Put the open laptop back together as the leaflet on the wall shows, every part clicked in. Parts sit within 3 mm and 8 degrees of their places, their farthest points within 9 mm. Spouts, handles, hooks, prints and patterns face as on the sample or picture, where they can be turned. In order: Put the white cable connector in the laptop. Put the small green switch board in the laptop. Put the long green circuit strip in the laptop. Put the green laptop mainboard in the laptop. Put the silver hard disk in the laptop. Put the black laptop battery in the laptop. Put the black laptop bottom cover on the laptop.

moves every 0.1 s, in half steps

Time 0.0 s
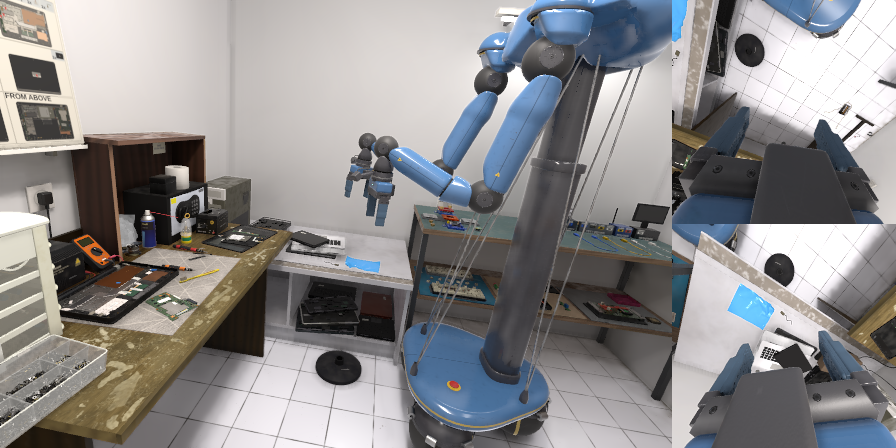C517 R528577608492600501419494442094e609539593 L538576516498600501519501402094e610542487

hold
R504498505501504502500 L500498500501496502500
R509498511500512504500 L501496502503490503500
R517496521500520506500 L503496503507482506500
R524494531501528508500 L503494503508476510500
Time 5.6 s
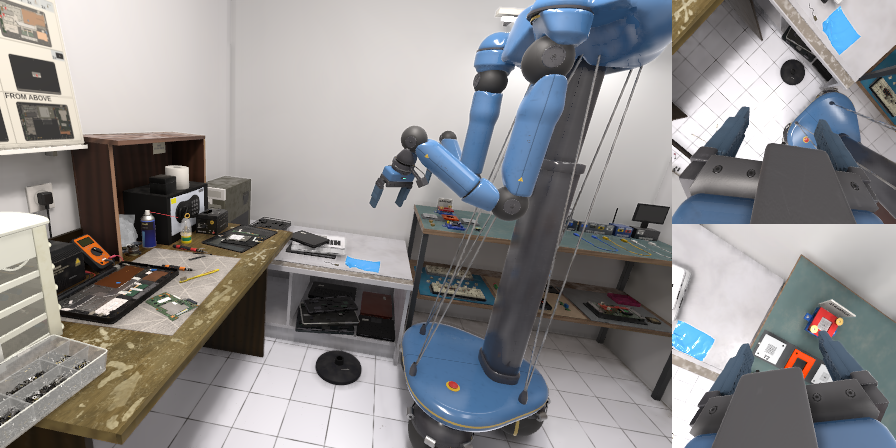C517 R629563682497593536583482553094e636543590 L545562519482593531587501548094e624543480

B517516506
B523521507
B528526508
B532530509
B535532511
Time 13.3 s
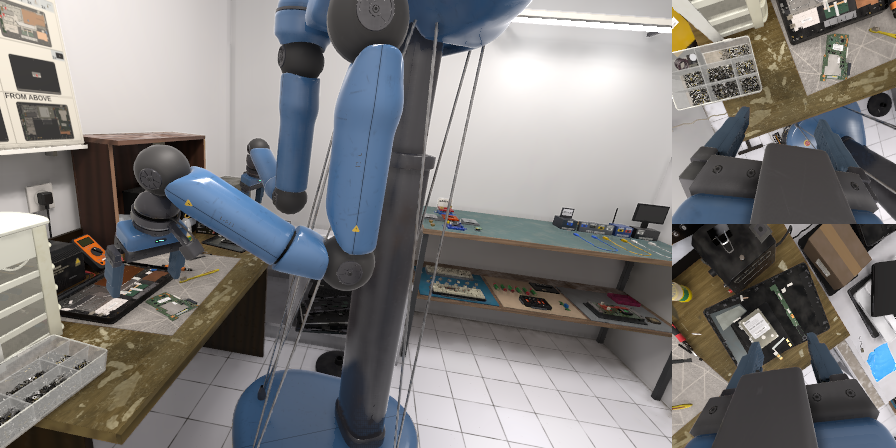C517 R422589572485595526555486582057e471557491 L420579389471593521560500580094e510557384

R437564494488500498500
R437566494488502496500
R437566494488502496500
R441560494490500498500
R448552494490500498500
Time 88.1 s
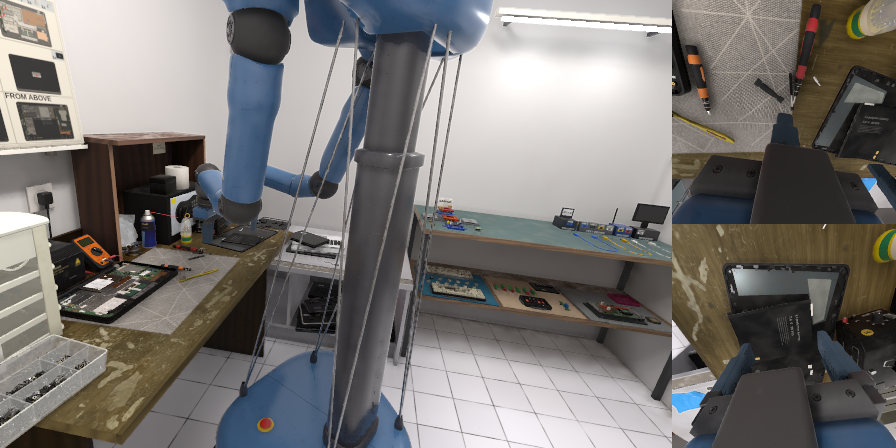C517 R416609564490599504402490514091e493552529 L401610519495600508521493598000e447554448

R515510509495504487500 L509512507489502494500
R511508506496502491500 L506508504491502495500
hold
R502500499499500498500
hold
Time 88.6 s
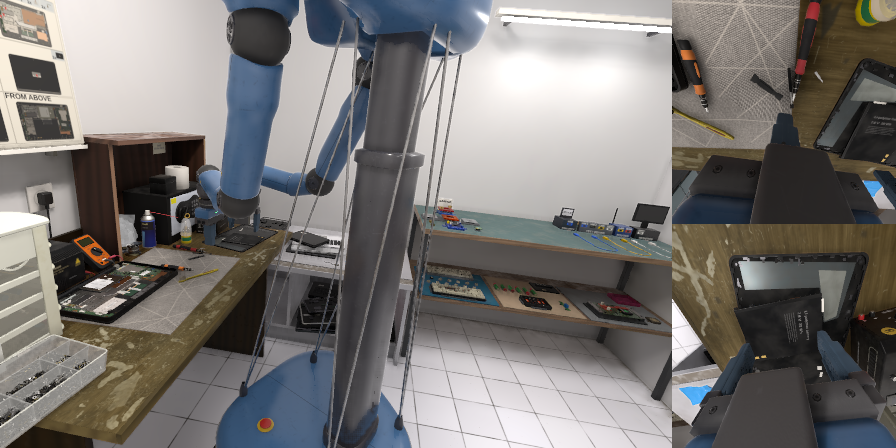C517 R418611566500600500401500516091e491550531 L402612520500600500523500597000e444552452

hold
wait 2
R502518499499500498500
R502536499498500494500
R502538499
R500532500501500497500
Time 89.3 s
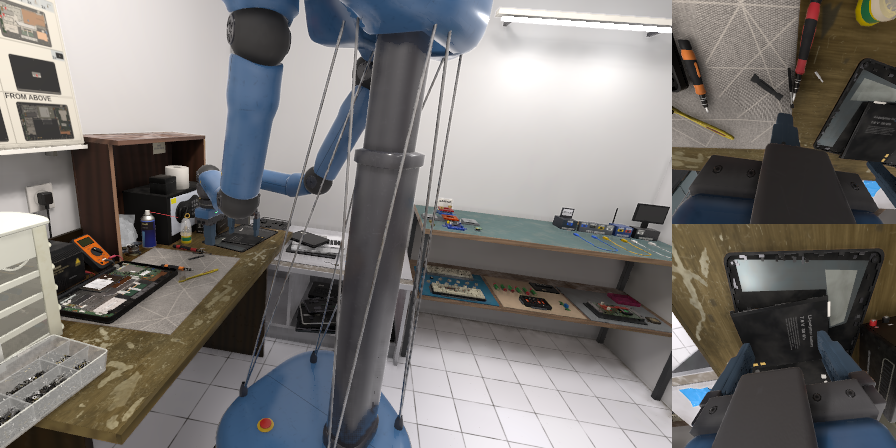C517 R419617566503600499401503516091e489549532 L402612520500600500523500597000e444552452

R502526499501500497500
R497518499
R485510495
R474508494500502500500
R475508493500508500500
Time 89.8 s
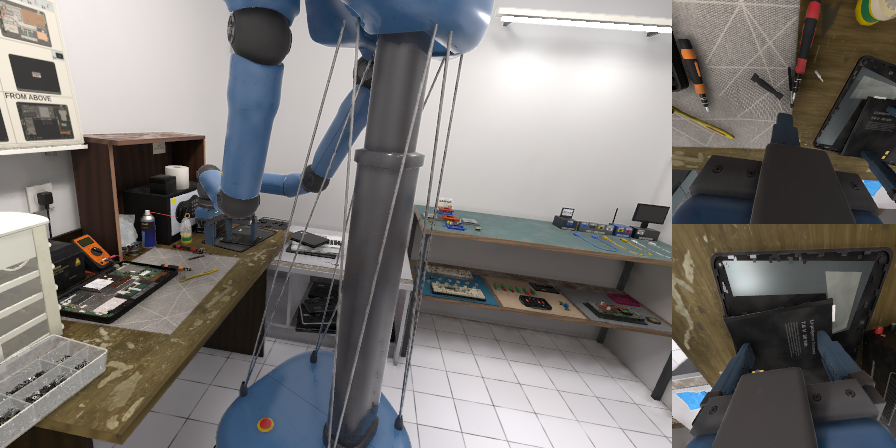C517 R417621565503600500401503517091e485548533 L402612520500600500523500597000e444552452

R483510496500514500500
R490512498501520502500
R499512498501524502500 L501500502
R506512498500520500500
R504514500500516500500
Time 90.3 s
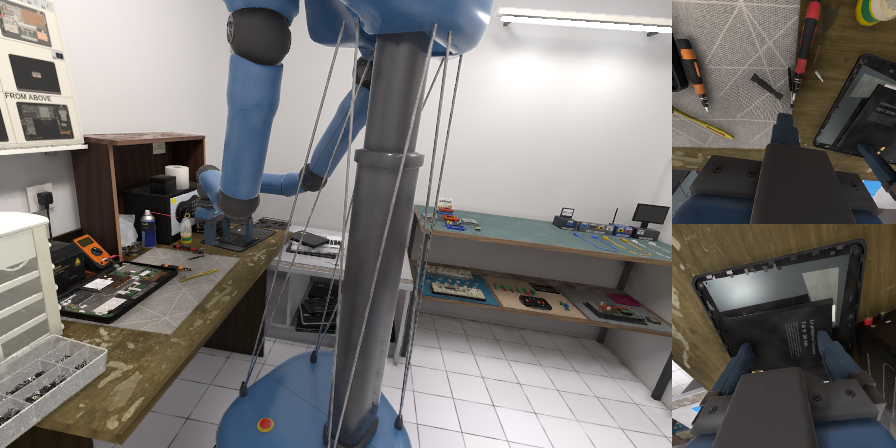C517 R413621565500600500406500533091e484547533 L402612520500600500523500597000e444552452

R502514499500522500500
R502514499500534500500 L498500501
R504514498500550500500
R504514498500564500500
R504514498500572500500
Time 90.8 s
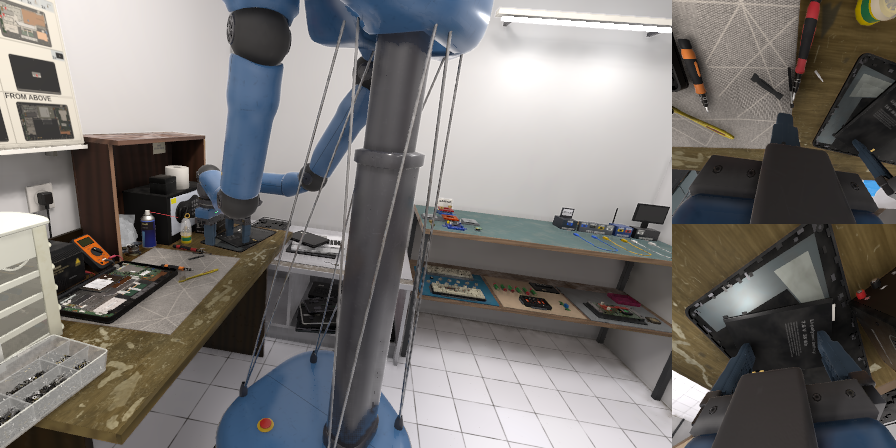C517 R413621565500600500425500566091e484547533 L402612520500600500523500597000e444552452

R504514498500574500500
R506514498500574500500
R507514497500576500500
R506514498500576500500
R504514498500576500500
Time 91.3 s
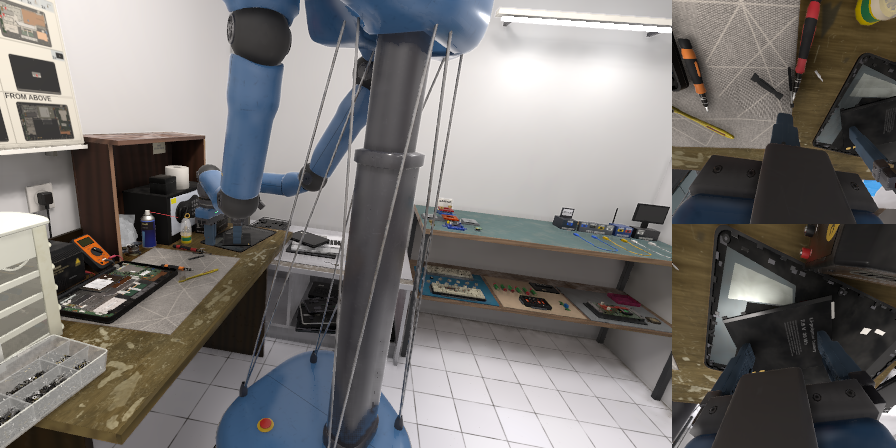C517 R413621565500600500483500599091e484547533 L402612520500600500523500597000e444552452

R504514498500574500500
R504514498500568500500
R504514498500554500500
R504514498500538500500
R504514498500520500500
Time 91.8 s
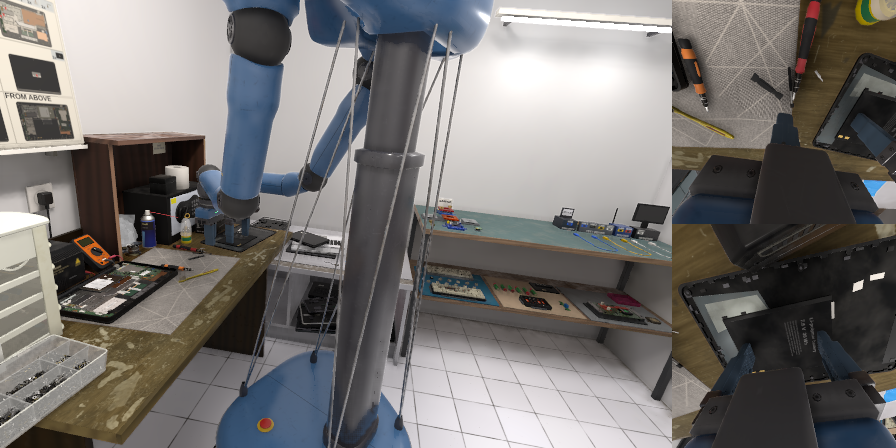C517 R413621565500600500535500594091e484547533 L402612520500600500523500597000e444552452

hold
hold
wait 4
R504496498
R504480500500504500460
R511466515500502500460
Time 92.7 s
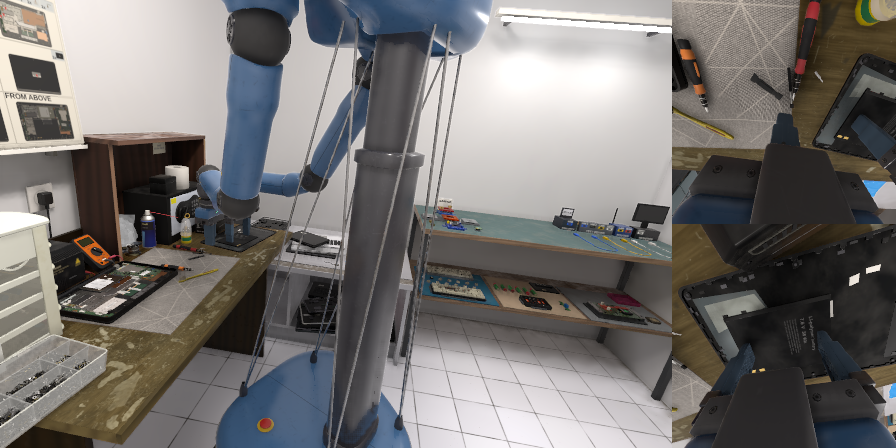C517 R413620565500600500537500593091e485548532 L402612521500600500523500597000e444552452

R523466529500500500460
R532476541500498500500
R537486547500498500460 L502500504
R539490551500496500460 L504502520500502500500
R536490550500496500460 L505502539500506500500
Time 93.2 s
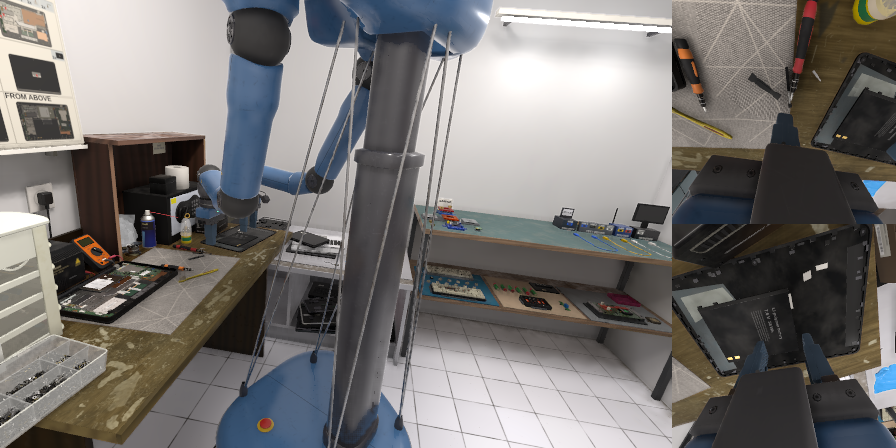C517 R422613576500600500536500593051e490549535 L403612522500600500523500597000e444552454

R529492540502498499460 L506500556498508501500
R522496528502498499460 L510500565498510501500
R511498515500500500467 L511500569500510500500
R502498506500500500500 L511502567502508499500
L508500555502508499500
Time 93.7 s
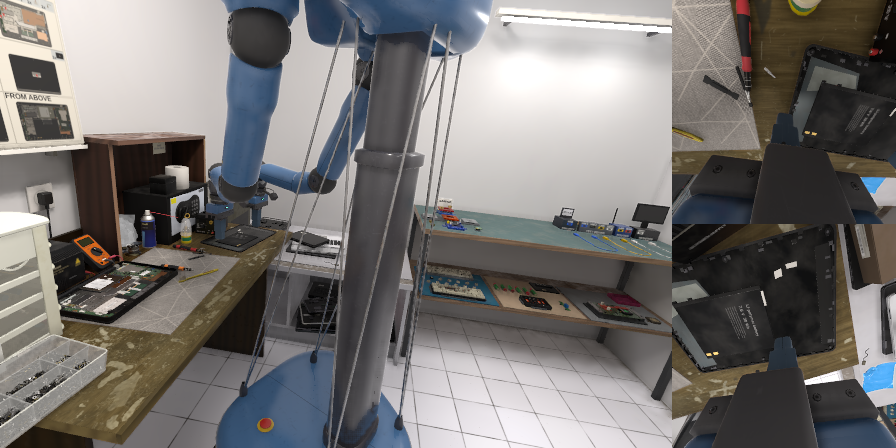C517 R427612583500600500535500594000e492550537 L405612540500600500531500595000e440545468

L506500541500506500500
L502500521
hold
L500498500
hold
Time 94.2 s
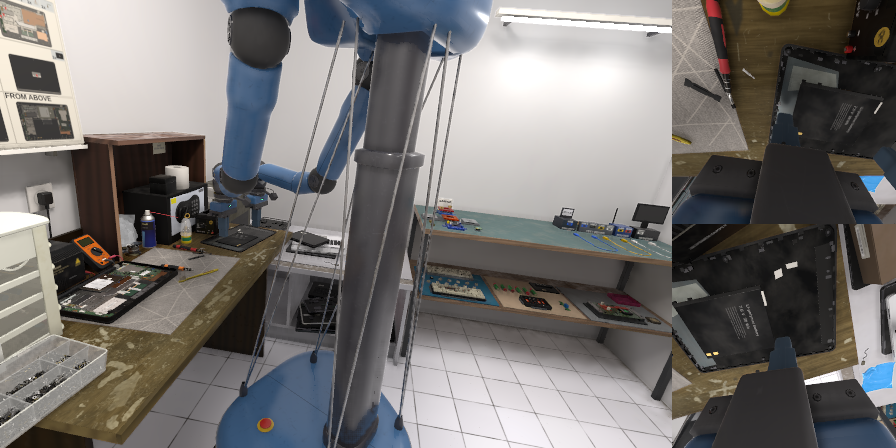C517 R427612583500600500534500594000e492550537 L406612545500600499534501594000e439542473

hold
hold
hold
R501516497 L503516501
R500532496 L503532503
R500536494 L503536503
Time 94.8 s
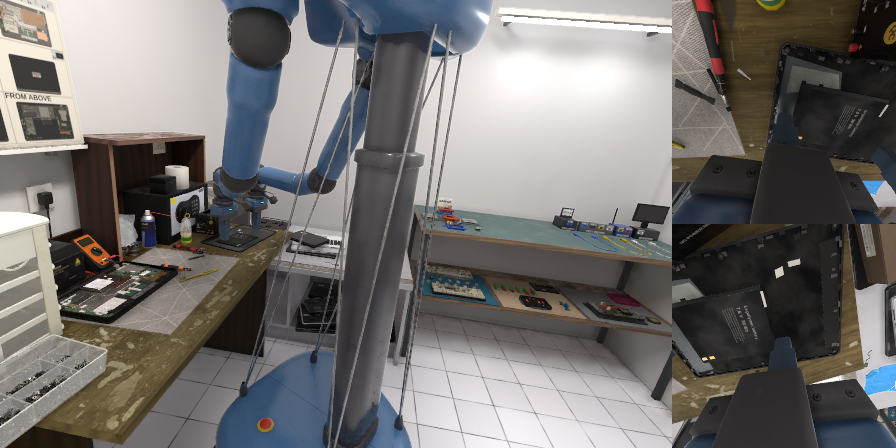C517 R427617582500600500534500594000e492550536 L406617546500600499534500594000e439541474

R500532496 L501534502
R501526497500498500500 L500528500
R501520497 L501518502503500501500
R498510494 L502508506
R495502489 L506504508
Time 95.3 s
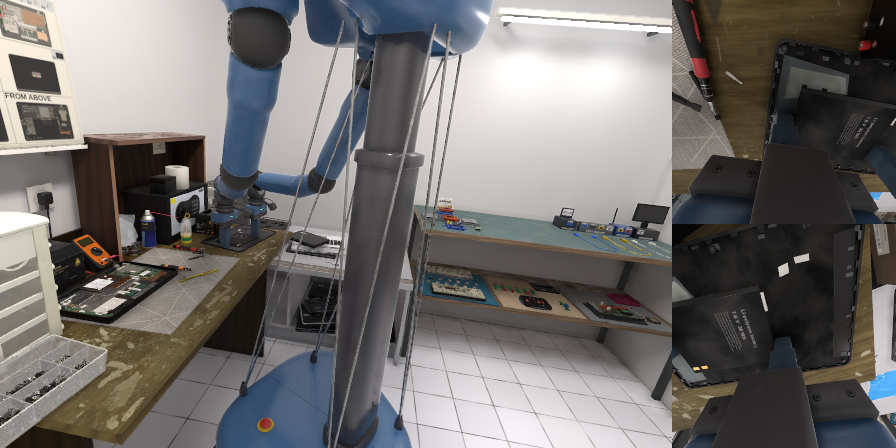C517 R426622581500600500534500594000e492549536 L407622546500600500534500594000e438540476

R495498487 L505500513
R497500488 L505500511
R495500489498500501500 L505500513
R495500489
hold
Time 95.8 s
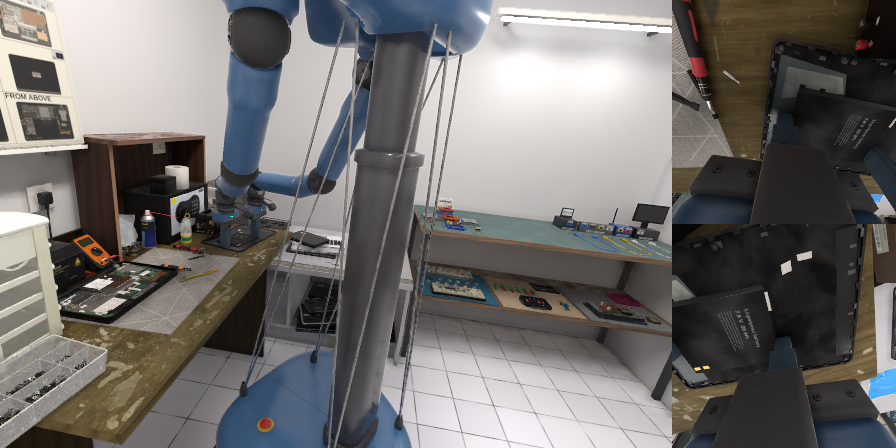C517 R427622580501600502534498594000e492550536 L407622547499600499534502594000e438538478

R494500490 L505500511
R494496490 L505496511
R494478490 L505478511
R493458488 L504456509
R487448475496498502500 L498444496
R479448459496496502500 L493444479504498498500
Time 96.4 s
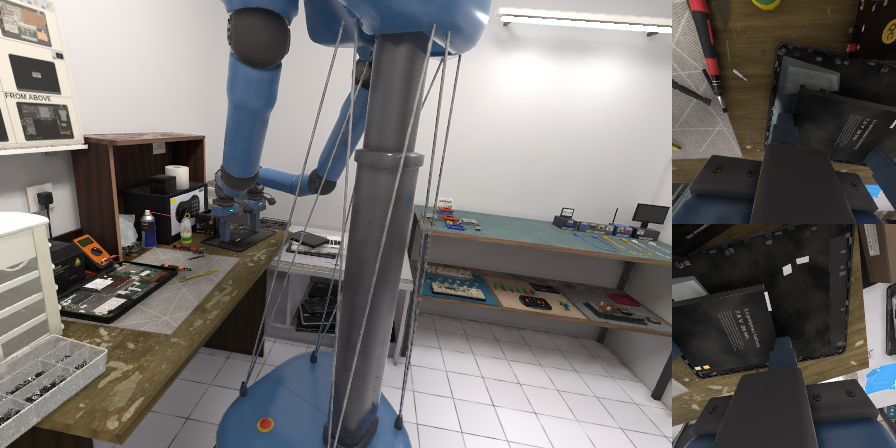C517 R426615579501600502534498594000e492550535 L406616546499600498534502594000e439541475

R468464439496494502500 L484460457504496498500
R458484424494492502500 L475480441506494498500
R454496415494492502500 L472492432506492498500
R453496413496492502500 L472496432504492498500
R453498413496490502500 L473496431504494498500
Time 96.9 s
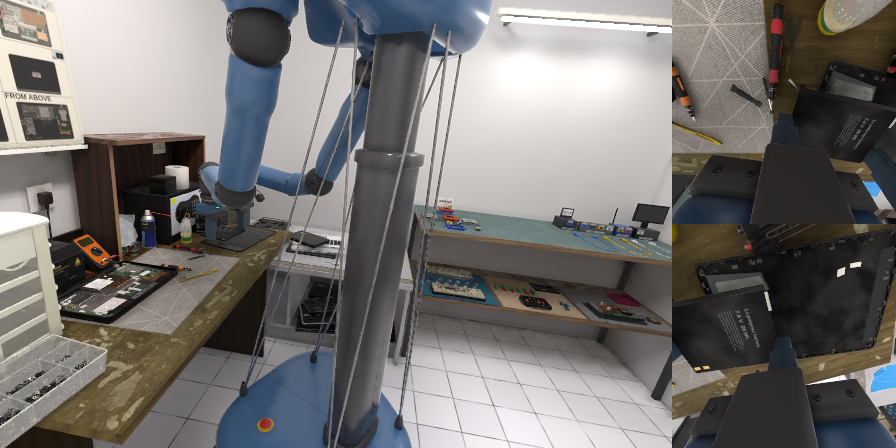C517 R416610562501600502528498596000e489550529 L399611528499600499528502596000e440549460

R453498413494490502500 L473496431504494498500
R453498413494492502500 L472496432504492498500
R453496413494492502500 L472496432504492498500
R453498413494490502500 L471496430504492500500
R451496412497490503500 L471496430504494500500
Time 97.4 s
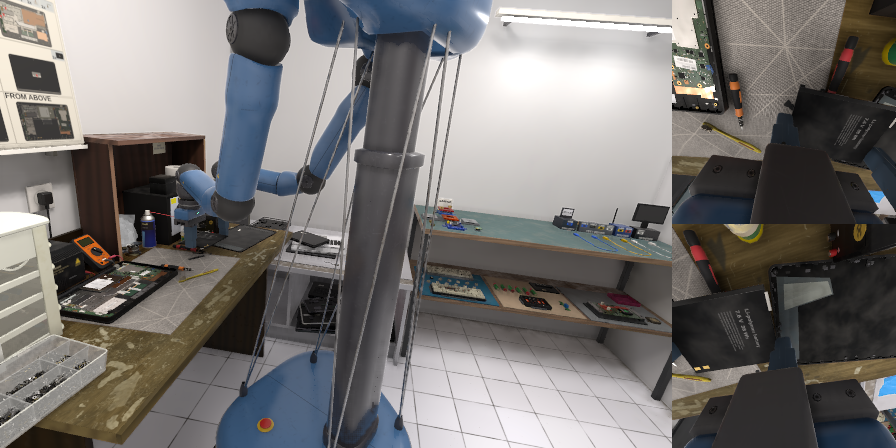C517 R405611541501600502521498598000e483548524 L390611506499600499520502598000e443553447

R452496411496492502500 L471496430504494498500
R453496413494492502500 L472496432504492498500
R453498413494492502500 L470498432504492500500
R456498414495492504500 L471498434504494500500
R464496428495492504500 L477496449504496498500
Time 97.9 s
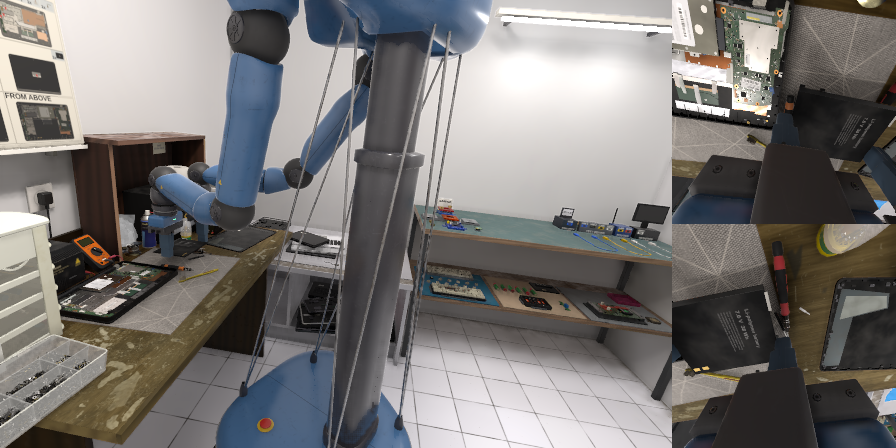C517 R394611521501600502514498599000e473543517 L381611485499600499514501599000e446555438

R473494446494494502500 L486496467504496498500
R482494466 L495496487
hold
hold
hold
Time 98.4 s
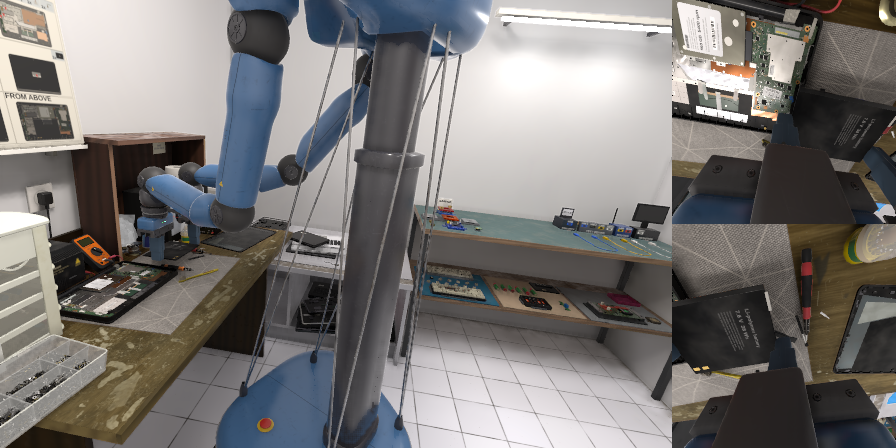C517 R391611516501600502512498599000e469541515 L379610479500600499512501599000e446556437

B499502500
B496508500
B492516500
B487524500
B483531500
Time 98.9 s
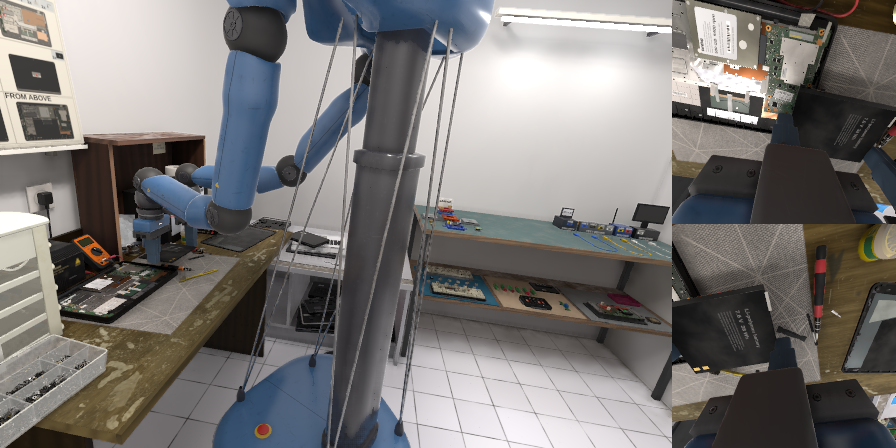C517 R390611509501600501512499599000e468541509 L378611473500600498512502599000e445556430

B481537500
B479540499
B478542499
B478541499
B479539500
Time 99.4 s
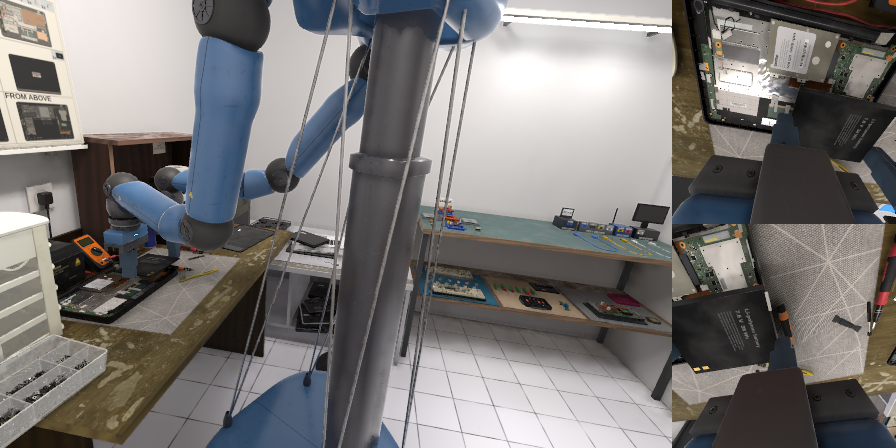C517 R387611484501600502513498599000e465541484 L375611448500600499512501599000e442556405

B481536500
B484532500
L503498512 B487525500
B491517500
R496498491 B495509500
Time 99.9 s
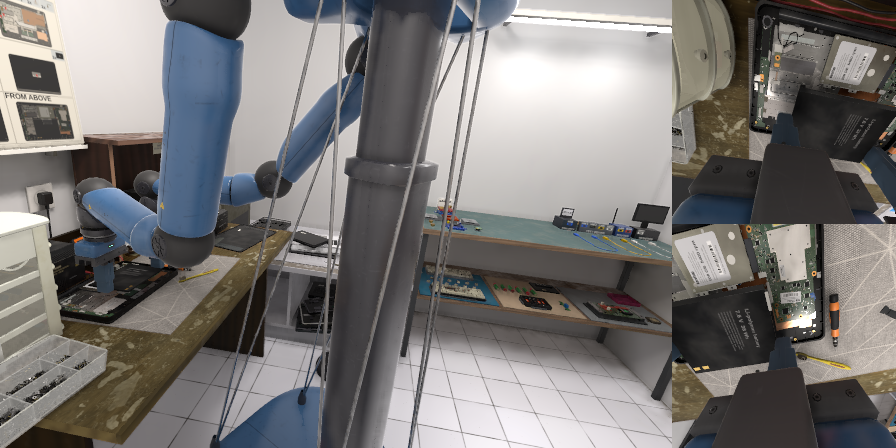C517 R385610466501600502513498599000e463541466 L372611430500600499512501599000e440556387

hold
hold
hold
hold
hold
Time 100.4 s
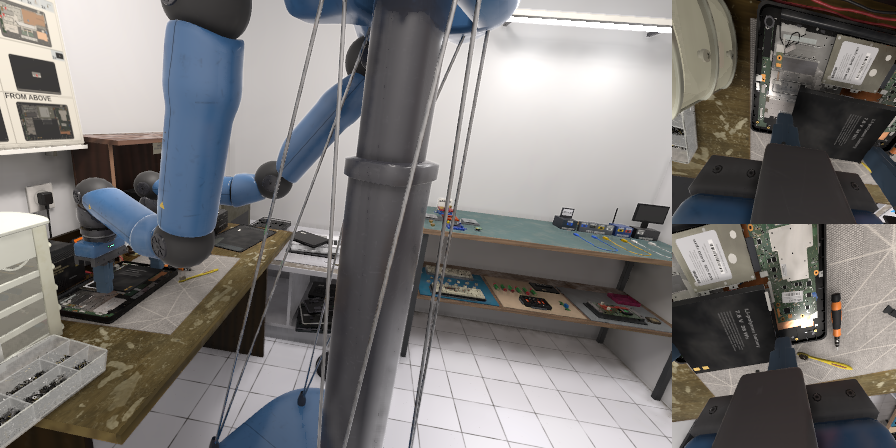C517 R385611466501600502513498599000e463541466 L373611430500600498512502599000e440556387

R494504485 L501506508 B500500500
R493512488 L502514510
R493514488 L502516510
R493512488 L502512510
R493506488 L502506510504500500500
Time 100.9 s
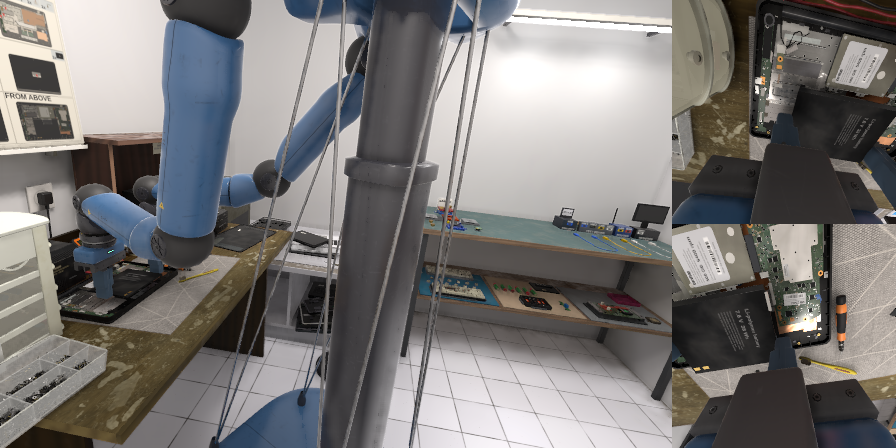C517 R384614466501600502512498599000e462540466 L372614430500600498512502599000e440556387

L502500510
R495496487496498502500
hold
hold
R492506490494496502500 L501506513504498498500
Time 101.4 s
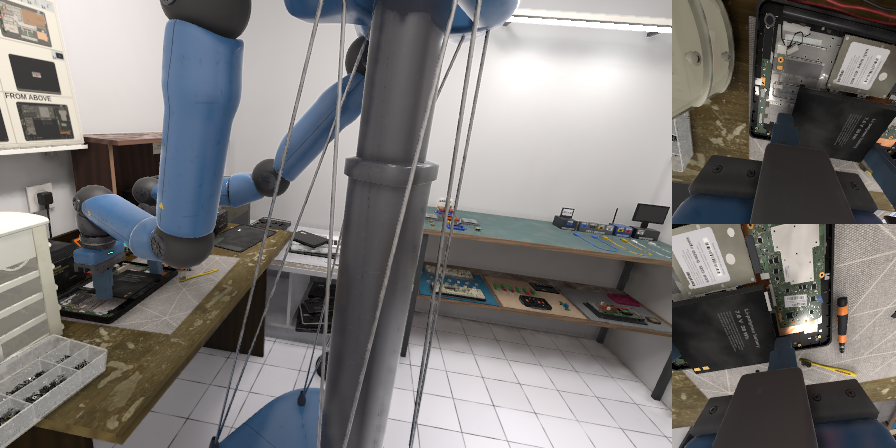C517 R384615466501600502512498599000e462539466 L372615430499600498512502599000e440556387

R490514491 L501514513504496498500
R490514491496496502500 L501516513
R492512490 L501514513
R495510489 L503510512
R497508488 L505508511
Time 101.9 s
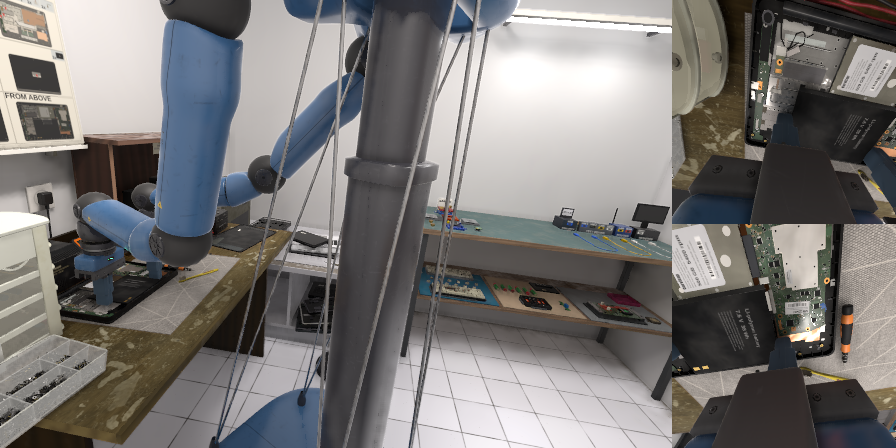C517 R383619467501600502510498600000e459537466 L372619430500600498510502600000e439555388

R496510486 L505510511
R494512485 L504514514
R496516484 L504516514
R495518483 L504518516
R497520482 L504520516506500498500
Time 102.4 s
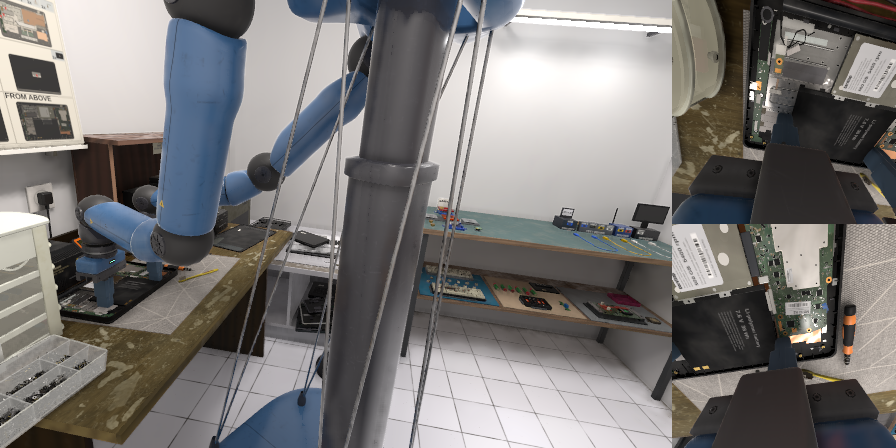C517 R383620467500600502510498599000e458536466 L372620430499600498510502600000e438555388

hold
hold
R499508487 L503510507
R500500494 L503500501
R502496499 L501498497
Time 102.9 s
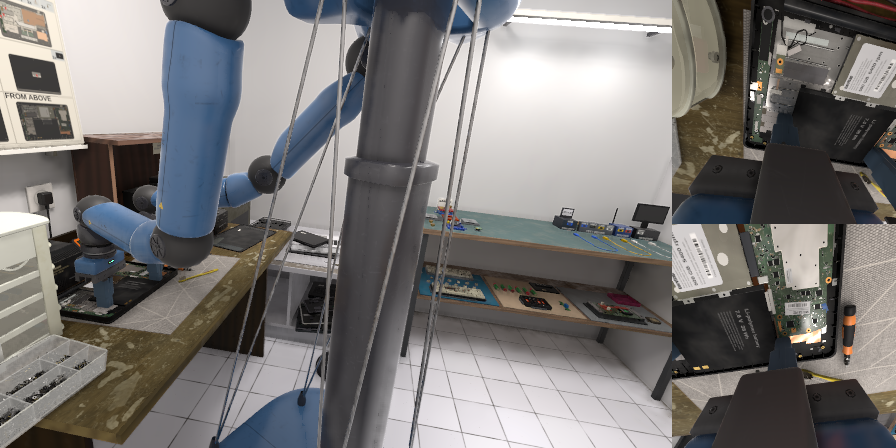C517 R383620467501600502510498600000e459538466 L372620430499600499509501600000e439556387

R502496504 L500496494
R502496504
L503498497
hold
hold
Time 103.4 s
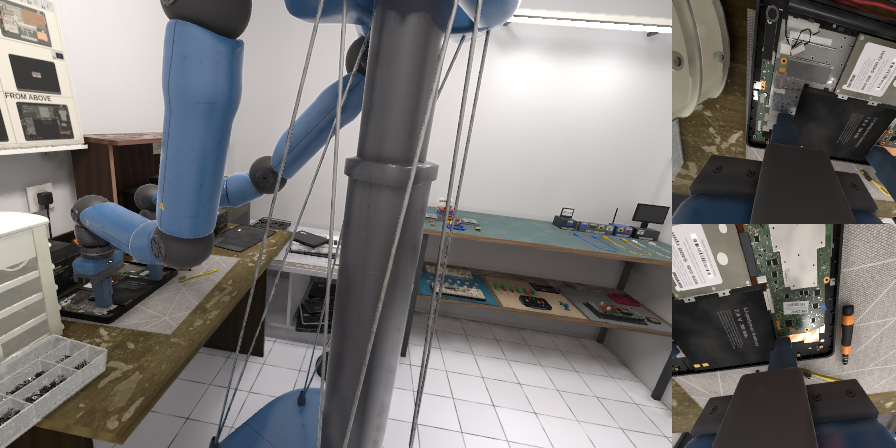C517 R383620467500600500509500600000e460538467 L372620429500600500510500600000e440556387

hold
hold
R502478504501502502540 L501478502500500500540
R503460512500504506540 L500454504501502502540
R507462534502510514540 L497442508504512509540
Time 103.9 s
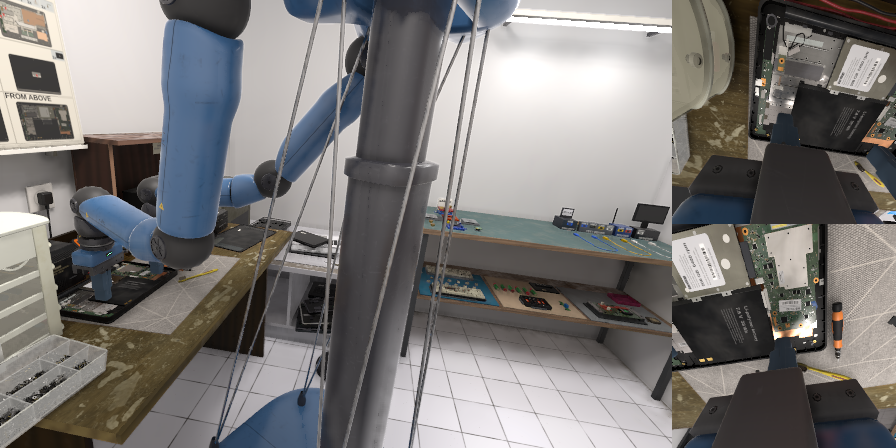C517 R383614469497600500512500599002e463540467 L372614430498600501511499599000e440556386

R514472555503516523540 L496438512505522517540
R519476566503520527540 L495432515507526521540
R518478570503522527540 L492430516507526523540
R519482577502524525526 L492434516505524522534
R521484582501526523500 L493438514504524520500
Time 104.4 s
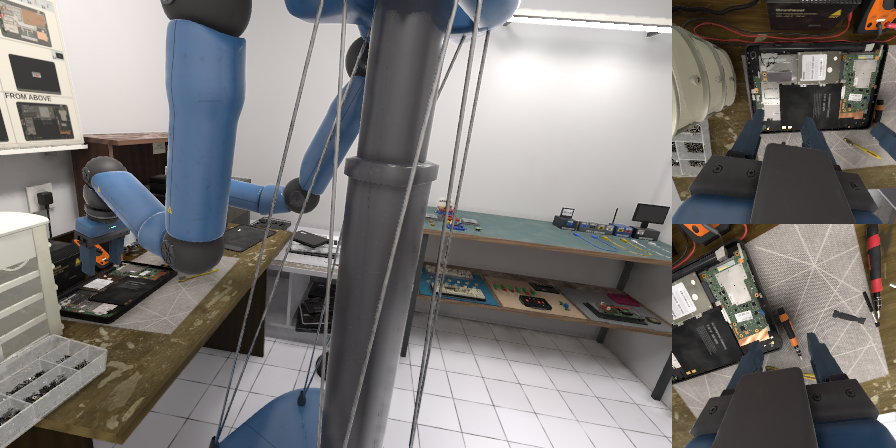C517 R388608488474596505531503595064e481550471 L370595434480597509535498594060e445556384

R527484591501528519500 L494452511502518516500
R532486597501530513500 L497468508501512513500
R533490601499530507500 L499484503
R535492600497530503500 L500496500
R534494603498532501500
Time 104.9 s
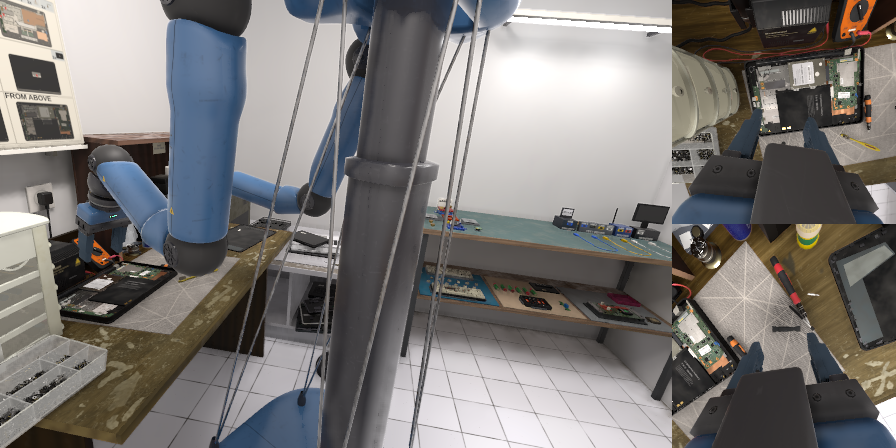C517 R397605515468594512556509582064e490553476 L369589435473596512542500591060e447557383

R533496601500532500500
R535498600498530501500
R537502599498530501500
R538504601500532500500
R536506602501532497500
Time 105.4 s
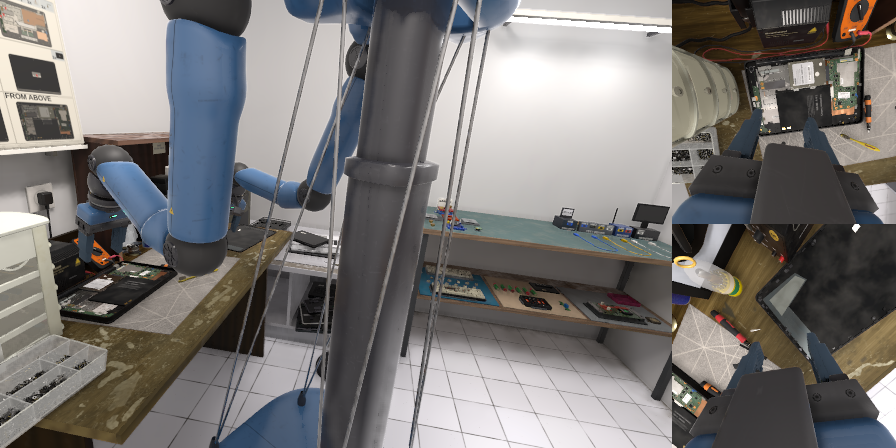C517 R407606543472594520578510562064e489551484 L369589435473596512542500591060e447557383

R538510601502532495500
R539512599502532490500
R537516595504532490500
R532516588507530491500
R525514565506522493500
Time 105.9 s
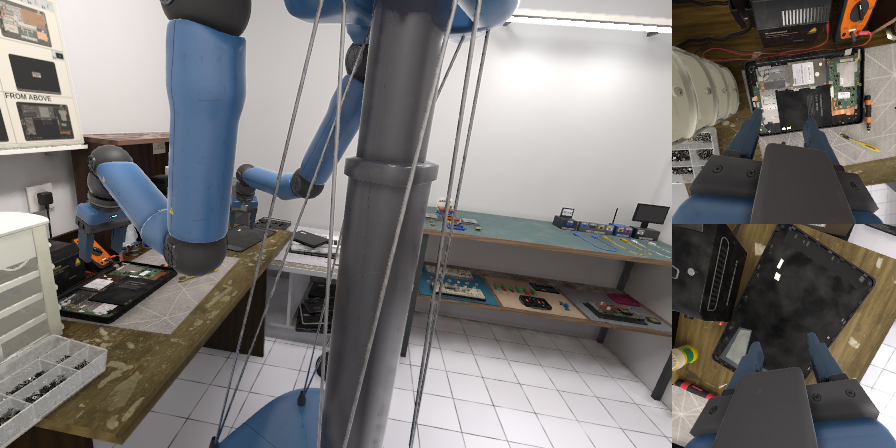C517 R417610569487595529593501537064e483546496 L369589435473596512542500591060e447557383

R518508542505514496500
R508504520
hold
hold
hold
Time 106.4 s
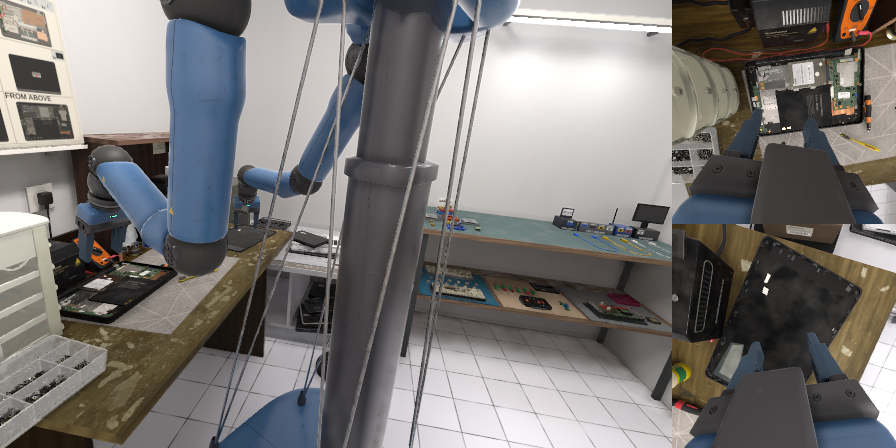C517 R418611573489594531594500533064e481544499 L369589435473596512542500591060e447557383

hold
hold
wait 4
R498520505
R496540510498502501500
R496544510
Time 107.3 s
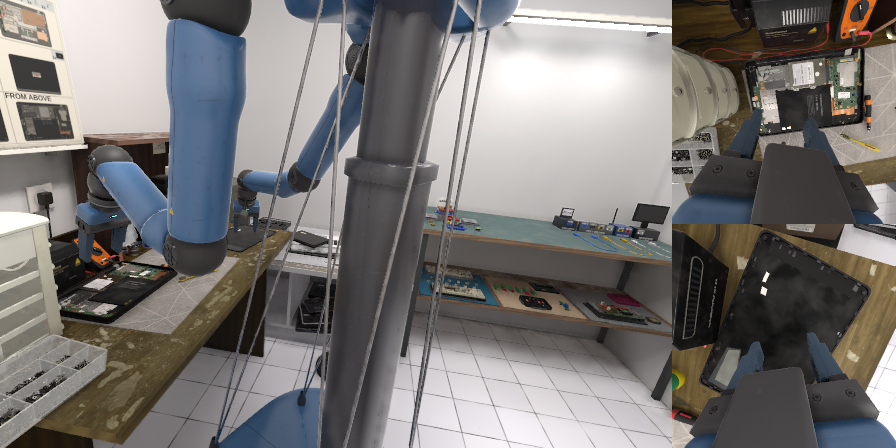C517 R418616574489595530595500532064e480542501 L369589435473596512542500591060e447557383

R497538508
R499530503
R501522497
R509512485
R523512471
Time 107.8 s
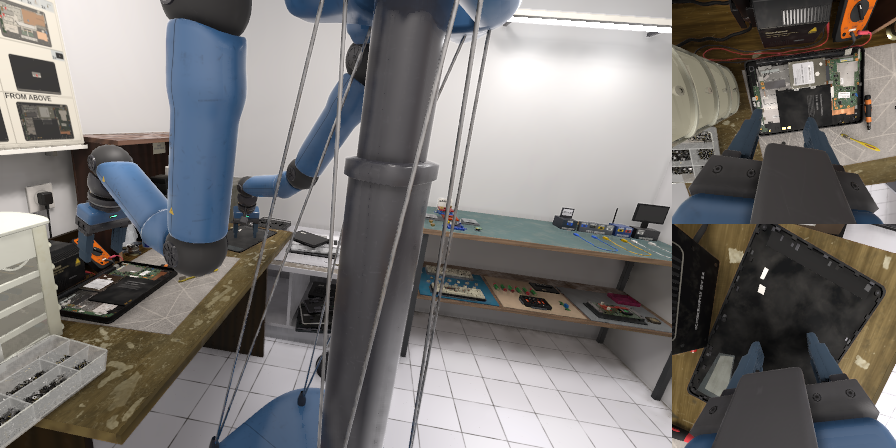C517 R418621573489594531595500532064e478540503 L369589435473596512542500591060e447557383

R537512469498498501500
R550512475498496501500
R559512480497494499500
R561512485497494499500
R560512488497494499500
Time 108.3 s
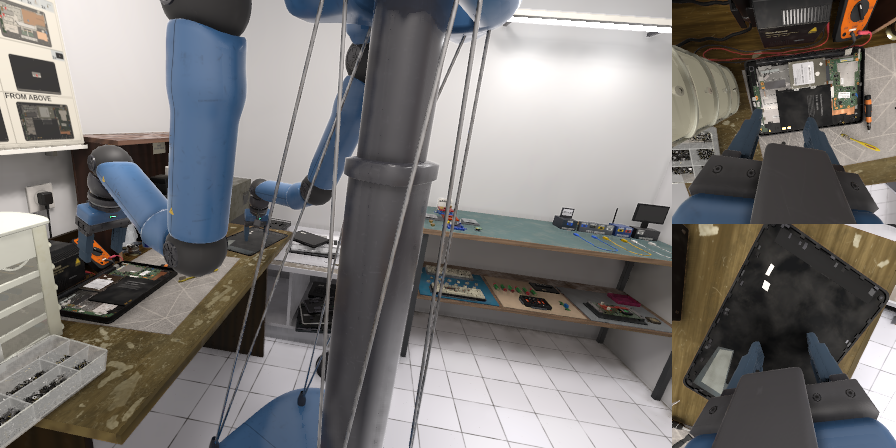C517 R431621568488594531593500537064e490549493 L369589435473596512542500591060e447557383

R559512486497494499500
R559512480498492501500
R558512478500492500500
R552512479497494499500
R541508483497496499500
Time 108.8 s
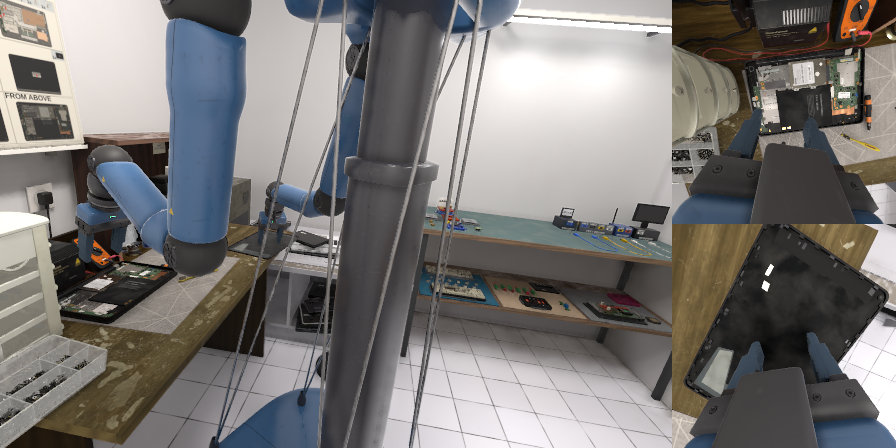C517 R445621564486594530590500543064e501554485 L369589435473596512542500591060e447557383

R526492489
R513472495498500501473
R506462500498504512500
R509468496496506521500
R515480494494508528500
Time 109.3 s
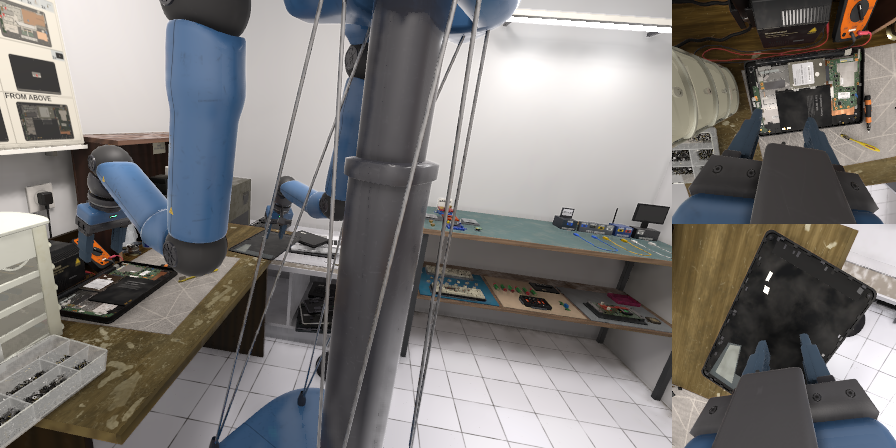C517 R449614563476593528591511540038e506555480 L369589435473596512542500591060e447557383

R515492494496510532500
R516496496495510535500
R516494496495510535500
R516494496495512535500
R516494496497512534500
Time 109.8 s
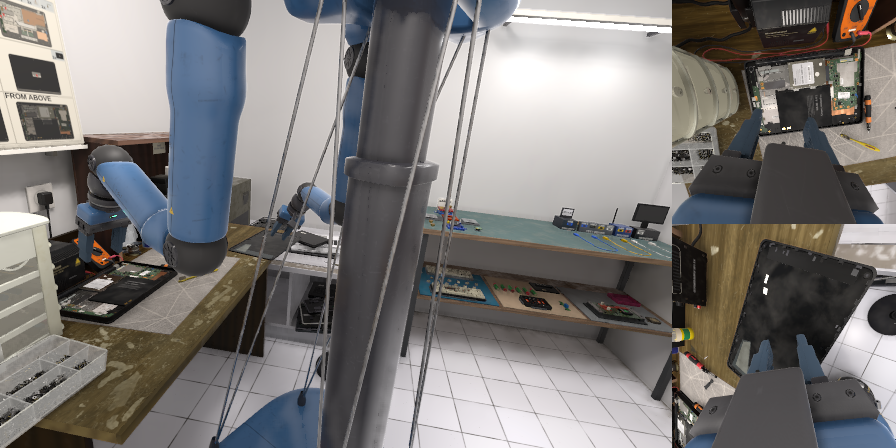C517 R453613561450582528586542530037e513557473 L369589435473596512542500591060e447557383

R517494495497510534500
R517494495494510533500
R518494497494510533500
R518492497497510534500
R517492495497512534500
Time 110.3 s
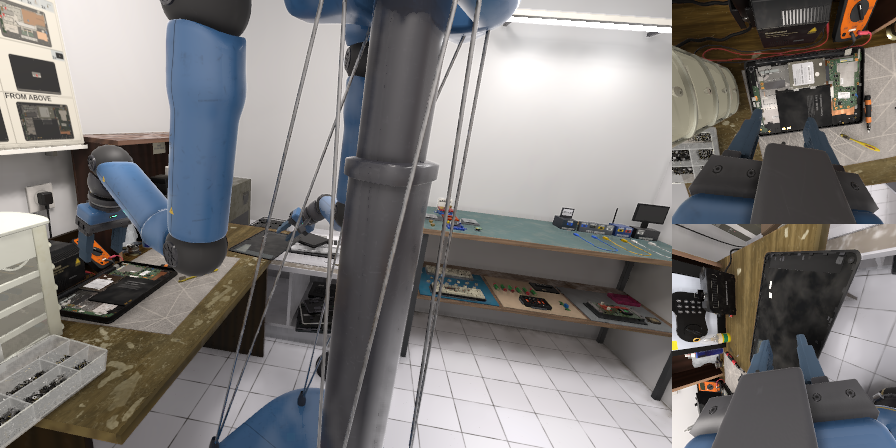C517 R458611560430564531571568520037e516557466 L369589435473596512542500591060e447557383

R518496492494512533500
R520498492494514533500
R520500492496514532500
R522500491496516532500
R524500490496516532500
